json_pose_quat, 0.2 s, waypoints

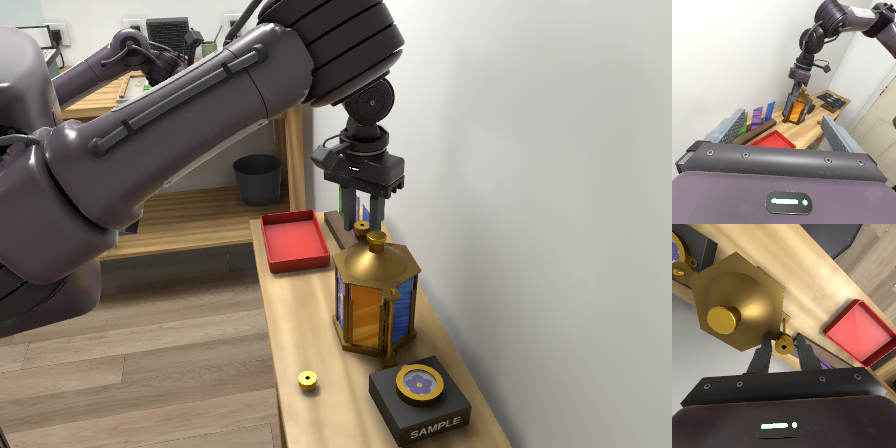R 510 -23 1004, 0 0 -100, -47 88 0, 35. L 428 298 1106, 41 -90 -14, -89 -43 17, 110. Base. Camera 148 -655 1449, 38 76 -52, 89 -45 -1
{"right": {"position": [0.510, -0.023, 1.004], "rotation": [0.002, 0.240, -0.971, 0.001], "gripper": 0.035}, "left": {"position": [0.428, 0.298, 1.106], "rotation": [0.404, 0.667, -0.352, 0.518], "gripper": 0.110}, "base": [0.000, 0.000, 0.000]}

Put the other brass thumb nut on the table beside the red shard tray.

{"right": {"position": [0.510, -0.023, 1.005], "rotation": [-0.001, 0.000, -1.000, 0.002]}, "left": {"rotation": [0.404, 0.667, -0.353, 0.518]}}
